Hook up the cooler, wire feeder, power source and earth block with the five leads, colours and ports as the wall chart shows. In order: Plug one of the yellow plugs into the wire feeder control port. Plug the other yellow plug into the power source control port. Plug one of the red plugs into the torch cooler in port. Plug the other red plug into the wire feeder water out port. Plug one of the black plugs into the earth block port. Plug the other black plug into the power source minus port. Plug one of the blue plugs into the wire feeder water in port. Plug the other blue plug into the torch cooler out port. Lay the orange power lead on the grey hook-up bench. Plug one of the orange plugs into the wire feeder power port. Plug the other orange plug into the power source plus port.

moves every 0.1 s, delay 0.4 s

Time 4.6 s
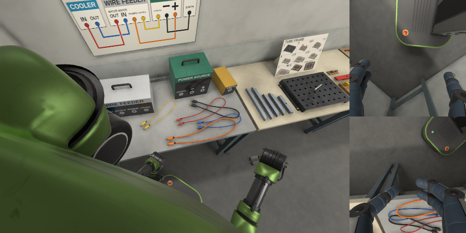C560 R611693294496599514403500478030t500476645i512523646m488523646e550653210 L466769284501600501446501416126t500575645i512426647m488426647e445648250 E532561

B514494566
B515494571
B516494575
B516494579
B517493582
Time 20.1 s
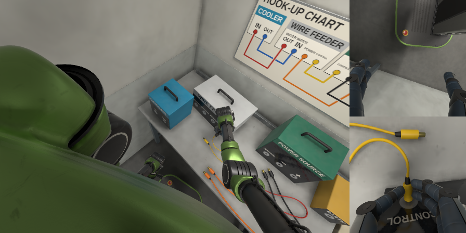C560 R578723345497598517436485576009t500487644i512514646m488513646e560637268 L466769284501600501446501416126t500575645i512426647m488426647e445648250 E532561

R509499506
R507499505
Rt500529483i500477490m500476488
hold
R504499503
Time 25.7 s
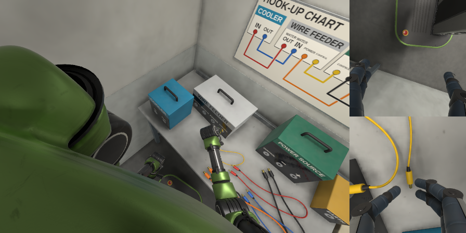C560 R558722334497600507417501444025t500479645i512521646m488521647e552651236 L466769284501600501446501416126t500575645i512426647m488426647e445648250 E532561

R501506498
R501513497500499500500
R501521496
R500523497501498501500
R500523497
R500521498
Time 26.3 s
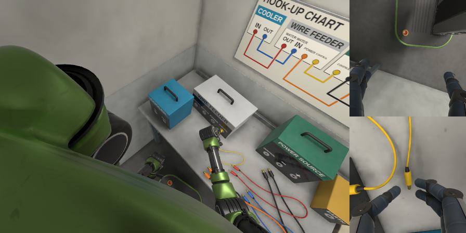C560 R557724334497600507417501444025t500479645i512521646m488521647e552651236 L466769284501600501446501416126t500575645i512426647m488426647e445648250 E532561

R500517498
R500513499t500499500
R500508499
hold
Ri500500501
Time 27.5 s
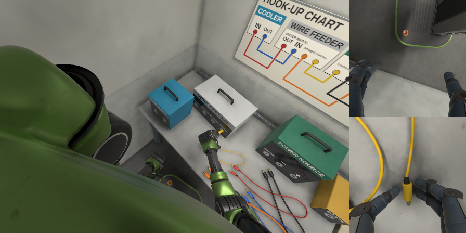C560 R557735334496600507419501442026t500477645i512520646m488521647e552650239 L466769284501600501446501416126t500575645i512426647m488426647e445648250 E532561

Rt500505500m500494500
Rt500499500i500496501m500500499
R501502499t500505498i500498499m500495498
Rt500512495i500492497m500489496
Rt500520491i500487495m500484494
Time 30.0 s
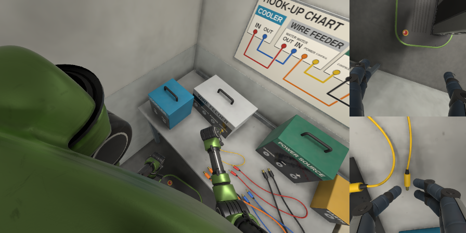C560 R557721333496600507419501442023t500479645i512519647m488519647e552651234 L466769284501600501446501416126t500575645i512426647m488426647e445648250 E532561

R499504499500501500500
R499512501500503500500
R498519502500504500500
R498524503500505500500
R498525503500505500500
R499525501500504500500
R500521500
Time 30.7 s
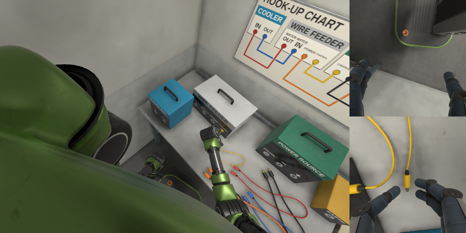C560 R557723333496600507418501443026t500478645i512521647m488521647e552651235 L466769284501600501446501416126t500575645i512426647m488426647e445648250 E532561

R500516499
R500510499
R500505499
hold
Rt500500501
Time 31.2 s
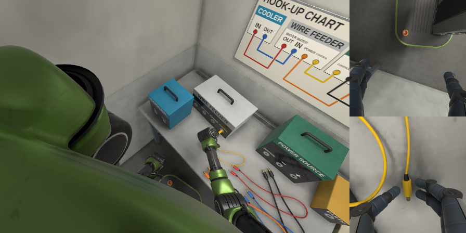C560 R557733335497600507415501448026t500478645i512521647m488521647e551650240 L466769284501600501446501416126t500575645i512426647m488426647e445648250 E532561

hold
hold
Ri500501501
hold
Rt500506500i500497501m500495500
Ri500496501
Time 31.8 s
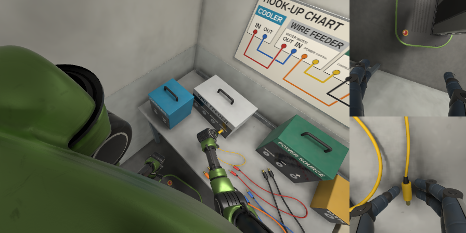C560 R557735335497600507415501448026t500478646i512520646m488521647e551649242 L466769284501600501446501416126t500575645i512426647m488426647e445648250 E532561

Rt500506500m500495500
Rt500506499i500495500m500495500
Rt500506500i500495500m500495500
Rt500501500i500495500m500499500
Rt500501499i500500501m500498499
Rt500509496i500494498m500491497
Rt500517493i500489496m500486495
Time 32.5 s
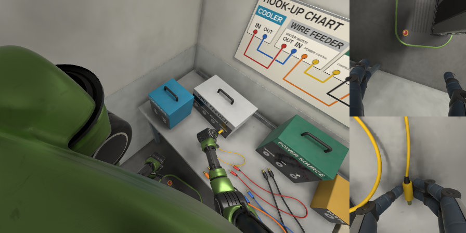C560 R557735335497600507415501448016t500484646i512518646m488516647e551649242 L466769284501600501446501416126t500575645i512426647m488426647e445648250 E532561

Rt500521490i500485494m500482493
R501501499m500483493
R501494499
R501485499
R501474499
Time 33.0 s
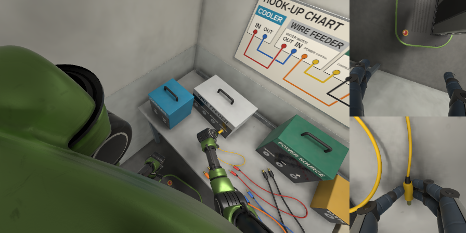C560 R557735335496600507415501448011t500487645i512516646m488515647e551649242 L466769284501600501446501416126t500575645i512426647m488426647e445648250 E532561

R500467499
R500464498
R500466498
R500476499
hold
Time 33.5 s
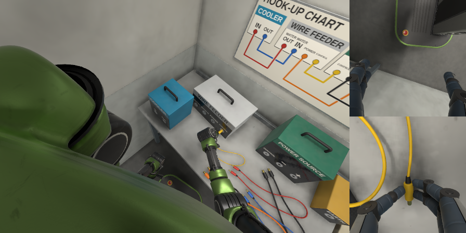C560 R557730335497600507414501448011t500488645i512516646m488515647e551650238 L466769284501600501446501416126t500575645i512426647m488426647e445648249 E532561

hold
hold
R501498498500501500500
R507489494500506500500
R515477490500511500500
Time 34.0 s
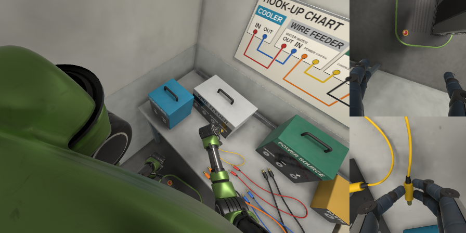C560 R557720335497600507415501448011t500488645i512516646m488515647e552651237 L466769284501600501446501416126t500575645i512426647m488426647e445648250 E532561

R524464486500517500500
R530457482500521500500
R536456479499523500500
R539460475499524500500
R544466473499524500500
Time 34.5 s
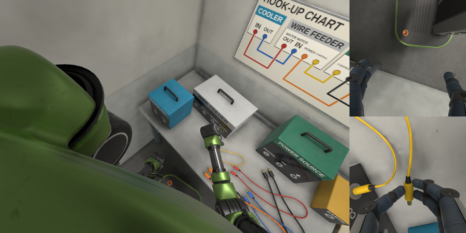C560 R560715333497600508411501455011t500488645i512516646m488515647e552651235 L466769284501600501446501416126t500575645i512426647m488426647e445648250 E532561

R547474470499524499500
R550486467499524499500
R551496465499524500500
R551507465499525500500
R550515466499525500500
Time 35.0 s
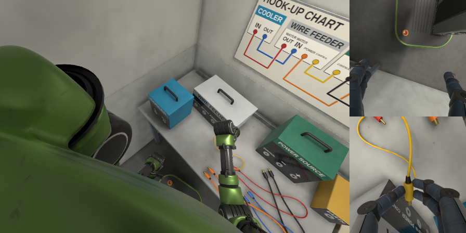C560 R576699324499600508401500487011t500488645i512516646m488515647e554652231 L466769284501600501446501416126t500575645i512426647m488426647e445648250 E532561

R548522467499524499500
R547526467499524499500
R546528469500524499500
R547529471500524500500
R548529474500524500500
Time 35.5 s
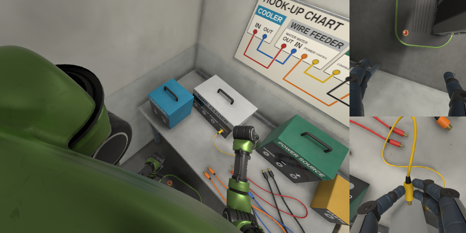C560 R597700310501600507403500523011t500488645i512516646m488515647e556652227 L466769284501600501446501416126t500575645i512426647m488426647e445648250 E532561

R550529479499524500500
R550528487499523499500
R549526497500522499500
R542521508500515499500
R533515515
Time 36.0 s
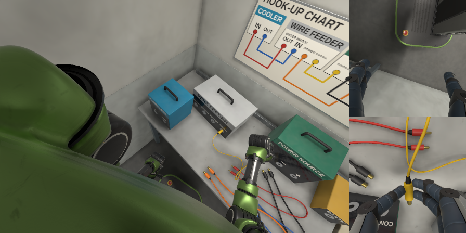C560 R617712297503600506417499555011t500488645i512516646m488515647e559652227 L466769284501600501446501416126t500575645i512426647m488426647e445648250 E532561

R520507513
hold
hold
hold
hold
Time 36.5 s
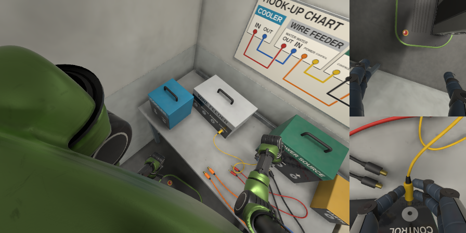C560 R635722298504600504432500573011t500488645i512516646m488515647e570648239 L465769284501600501446501416126t500575645i512426647m488426647e444648250 E532561

hold
hold
R501500501
R503500502
R504500503
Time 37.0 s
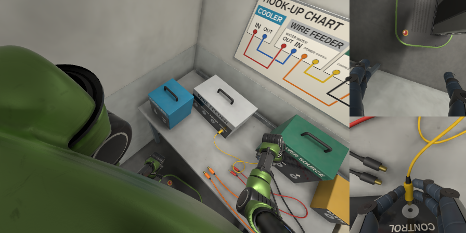C560 R637722299505600504432500573011t500488645i512516646m488515647e572647242 L465769284501600501446501416126t500575645i512426647m488426647e445648250 E532561

R505500504500499500500
R505500505
R505500505
R505500504501499500500
R505500504
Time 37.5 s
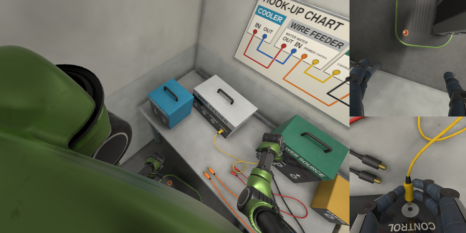C560 R638722300505600504432500573011t500488645i512516646m488515647e573647243 L465769284501600501446501416126t500575645i512426647m488426647e444648250 E532561

R505499504
R505499505
R505499504
R505499504
R504499503500500499500
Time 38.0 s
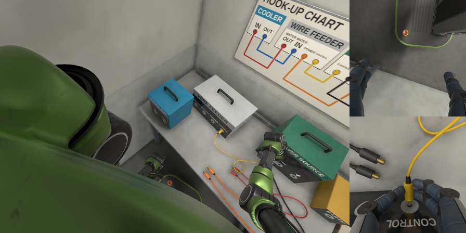C560 R640723302505600505431500572011t500488645i512516646m488515647e575646245 L465769284501600501446501416126t500575645i512426647m488426647e444648250 E532561

R503499503
hold
hold
hold
R502499501501500499500t500521490i500482493m500480492
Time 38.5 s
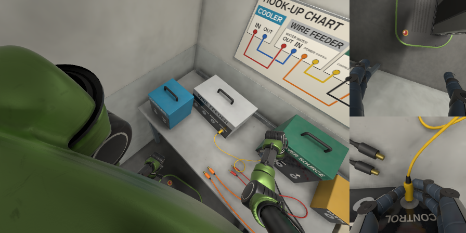C560 R642723304505600505431500572011t500488645i512516646m488515647e577644248 L466769284501600501446501416126t500575645i512426647m488426647e445648250 E532561

R503499503502500498500t500528483i500476489m500474487
R505499505t500529482i500475488m500473487
R507499506
R508498507t500528483
R509498508
hold
R507499506
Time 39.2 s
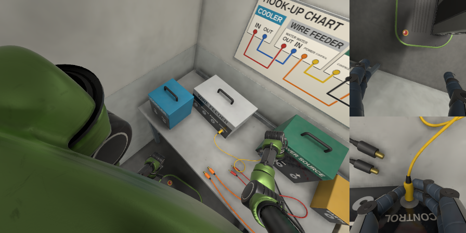C560 R643723305506600505431500572010t500489644i512516646m488515647e577644248 L466769284501600501446501416126t500575645i512426647m488426647e445648250 E532561

hold
R506499506
R504499504
R501499502
R499499500
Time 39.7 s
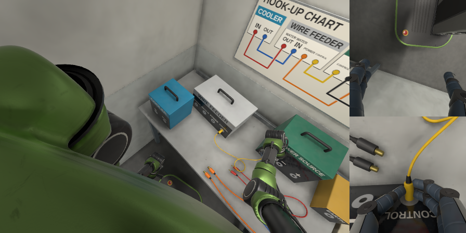C560 R645723306506600505431500572010t500489644i512516646m488515647e580643251 L466769285501600501446502416126t500575645i512426647m488426647e446648251 E532561

R498499499
R498499498
hold
hold
hold
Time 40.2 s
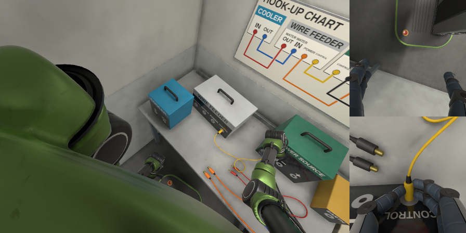C560 R643723305506600506431500572010t500489644i512516646m488515647e578644249 L466769284501600501446501416126t500575645i512426647m488426647e445648250 E532561

hold
R499499500
R500500500t500521489i500480491m500478490
Rt500508497i500493498m500492498
R500500500t500499500i500501500m500501500
Rt500498500i500502500m500502500
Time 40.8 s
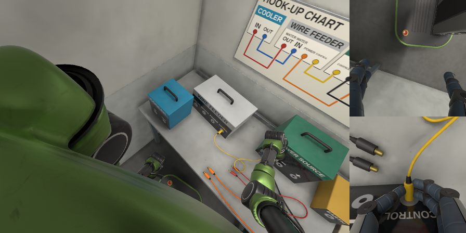C560 R643723305507600506431500572010t500489644i512516646m488515647e577644247 L465769284501600501446501416126t500575645i512426647m488426647e444648250 E532561

Rt500497500i500503500m500503500
Rt500497500i500504500m500504500
Rt500493500i500504500m500504499
Rt500494501i500501500
Rt500495501m500501499
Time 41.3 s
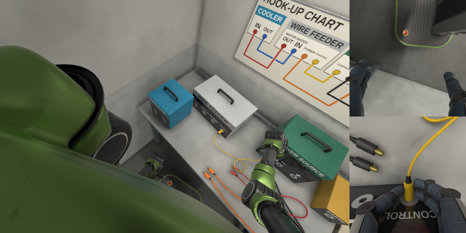C560 R643723305507600506431500572015t500486644i512518647m488517647e578644248 L466769284501600501446501416126t500575645i512426647m488426647e445648250 E532561

hold
hold
hold
R495486496t500504500i500495500m500496500
R490474491
R479466481t500504500i500495500m500496500
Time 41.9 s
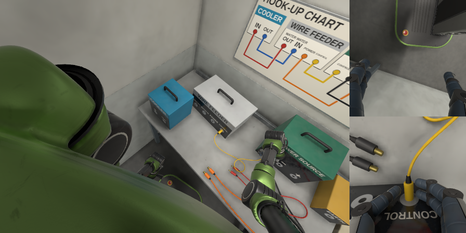C560 R643723305507600506431500572025t500479645i512521646m488521646e577644248 L465769284501600501446501416126t500575645i512426647m488426647e444648250 E532561

R467468472t500504500i500495500m500496500
R454475471t500504500i500495500m500496500
R446483476t500504500i500495500m500496500
R441490486t500504500i500495500m500496500
R442495496t500504500i500495500m500496500
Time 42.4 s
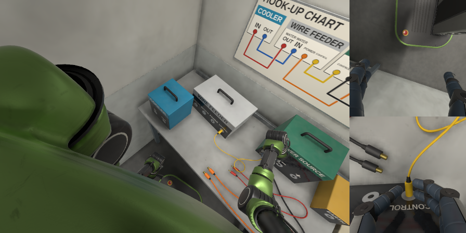C560 R638714300507600506431500572016t500483645i512516647m488517646e571648240 L465769284501600501446501416126t500575645i512426647m488426647e444648249 E532561

R449498502t500504500i500495500m500495500
R459500503t500504500i500495500m500495500
R474500502t500504500i500496500m500495500
Rt500504500i500497500m500495500
Rt500503499i500497499m500497499
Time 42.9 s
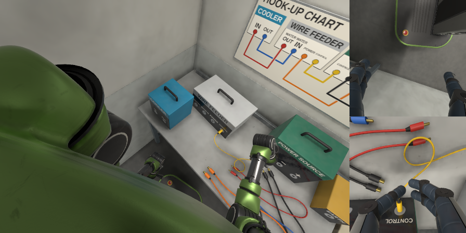C560 R617709295507600506431501572005t500489645i512509647m488511646e561652229 L466769284501600501446501416126t500575645i512426647m488426647e445648250 E532561

Rt500513494i500489495m500490496
Rt500522487i500481490m500483491
Rt500524484i500479488m500481489
Rt500517490i500485492m500487493 B501503500
Rt500509496i500492496m500493497 B503511500
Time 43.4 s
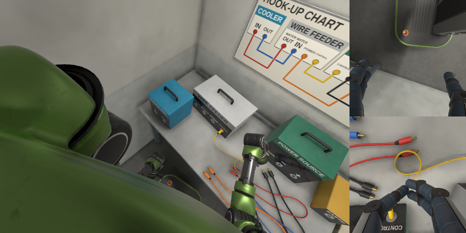C560 R609709296507600506431501572000t500495644i512503646m488504646e558652226 L466769284501600501446501416126t500575645i512426647m488426647e445648250 E532561

Rt500502499i500497499m500498499 B506523500
Rt500496501i500502501m500503501 B509535500
B512545500
Ri500501500 B514553500
Ri500501500 B516558499
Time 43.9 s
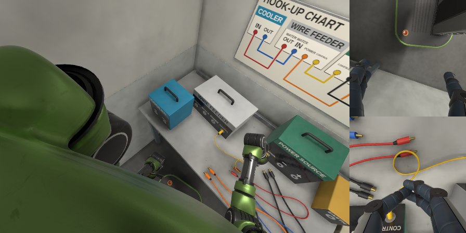C560 R608709297506600506431500572000t500498643i512501645m488502645e557652227 L465769285501600501446501416126t500575645i512426647m488426647e444648251 E532561

B516561499
B516561500
B515558500
B514553499
B512546499
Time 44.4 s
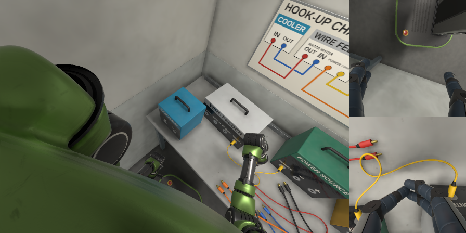C560 R609709296507600506431500572000t500495643i512503646m488505646e558652226 L466769284501600501446501416126t500575645i512426647m488426647e445648249 E532561

R501500498m500499500 B510537500
B507525500
Rt500499500 B504513500
hold
hold
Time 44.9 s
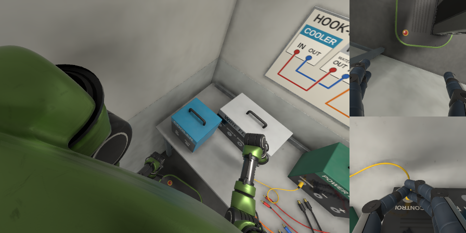C561 R609709295507600506431501572000t500495643i512503646m488505646e559652225 L466769283501600501446501416126t500575645i512426647m488426647e446648248 E532561

hold
hold
hold
hold
hold
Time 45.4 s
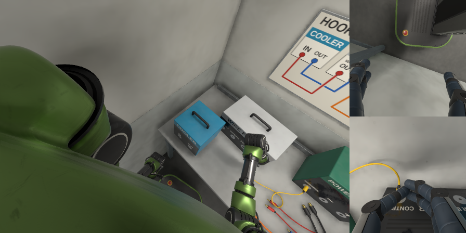C560 R609709296507600506431500572000t500495643i512503646m488504646e558652226 L465769284501600501446501416126t500575645i512426647m488426647e444648250 E532561

hold
hold
hold
hold
hold
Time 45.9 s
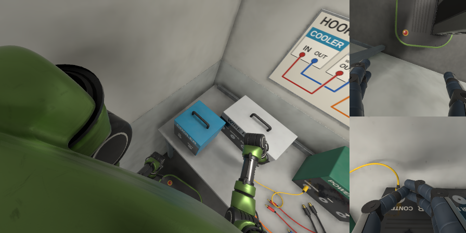C560 R609709296507600506431501572000t500495643i512503646m488504646e559652226 L466769284501600501446501416126t500575645i512426647m488426647e445648249 E532561

R492499500501495499500
R484498500501490499500
R476497500502484499500
R471496500502480498500
R469496501503478498500
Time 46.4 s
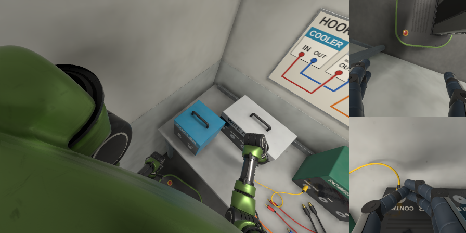C560 R609709296507600506431500572000t500495643i512503646m488504646e558652227 L465769284501600501446501416126t500575645i512426647m488426647e445648250 E532561

R467496501503477498500
R467497501503477499500
R467497501503477499500
R467497501504477500500t500499501
R467496501504477500500
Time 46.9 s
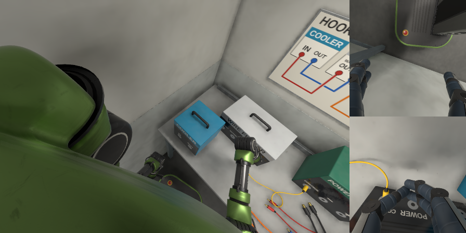C560 R598708297507599510415501552000t500495643i512503646m488504646e554653219 L466769284501600501446501416126t500575645i512426647m488426647e445648250 E532561

R468496501504477500500
R468496501504477500500
R468496501504477500500
R468497501503477500500
R468497502503477501500
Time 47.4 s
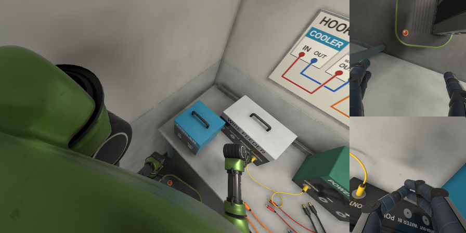C560 R584707298504598517402500521000t500495643i512503646m488504646e552653208 L466769284501600501446501416126t500575645i512426647m488426647e445648250 E532561

R468497502504477501500
R468497502504477501500
R468497503504477501500
R468497505503477502500
R469497506503477502500
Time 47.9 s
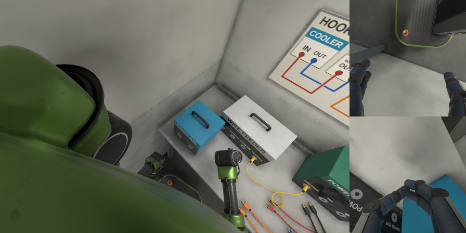C560 R569705299497597522401500484000t500495644i512503646m488504646e554651198 L466769284501600501446501416126t500575645i512426647m488426647e445648250 E532561

R469497508503478502500
R470498510503480502500
R470499513502486502500
R472499514
R480499511
